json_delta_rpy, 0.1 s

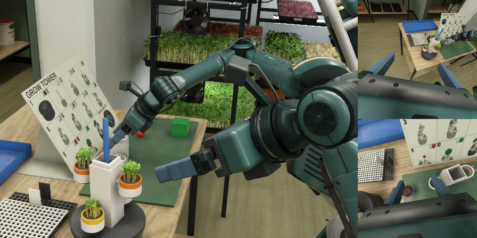R 554 -351 148, 66 -11 -75, -17 -99 0, 68. L 384 271 439, 63 -54 -56, -66 -75 0, 110. Base. Camera 435 807 737, -5 -91 -41, -100 3 4

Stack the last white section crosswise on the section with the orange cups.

{"base": {"forward": -2.9, "left": -13.1, "turn_left": 0.0}}
